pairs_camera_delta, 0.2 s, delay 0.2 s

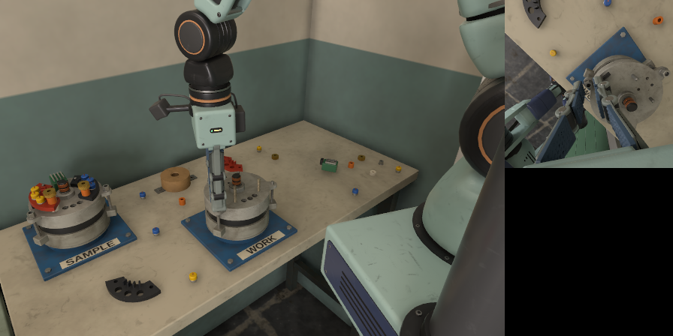R -63 50 659, 1 86 52, -23 -50 83, 18. Base. Camera 513, 0 -86 -52

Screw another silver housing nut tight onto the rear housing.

position x=+0 y=+0 z=+0 rotation rx=-0.2 ry=-45.9 rz=-27.8 | base forward=+0 left=+0 turn_left=+0.0
